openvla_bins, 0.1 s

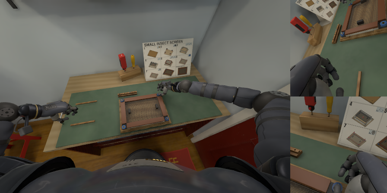R 100 -30 723, -48 58 66, -20 -80 56, 8, tips 17 30 107, 18 63 108, 7 44 74, -10 40 65, -22 39 59. L -404 112 530, 0 57 82, -67 61 -43, 8, tips 17 -31 106, 18 -64 108, 6 -44 74, -10 -40 66, -22 -39 59. Base. Head 0 55. Camera 1456, 0 -57 -82

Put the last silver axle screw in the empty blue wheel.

114 126 128 130 132 120 21 128 128 128 128 128 128 128 128 128 128 128 128 128 128 128 128 128 128 128 128 128 21 128 128 128 128 128 128 128 128 128 128 128 128 128 128 128 128 128 128 128 128
